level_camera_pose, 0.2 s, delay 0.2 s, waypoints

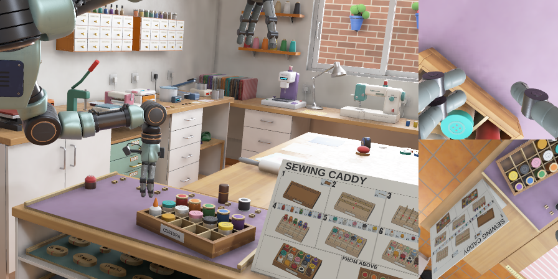R 115 24 1241, 0 100 0, -36 0 93, 126, tips 0 -75 146, 12 74 147, -12 74 147. L -148 499 1531, 0 100 0, 1 0 100, 42, tips 0 30 146, 12 -29 147, -12 -29 147. Base. Camera 1436, 2 21 98, 100 -7 0
R529506560500600500464500593126t500500500i500500500m500500500 L463625633500600500501500600042t500500500i500500500m500500500 B500500500

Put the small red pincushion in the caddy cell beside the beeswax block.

L461624635500600500501500600043i500500499m500499499
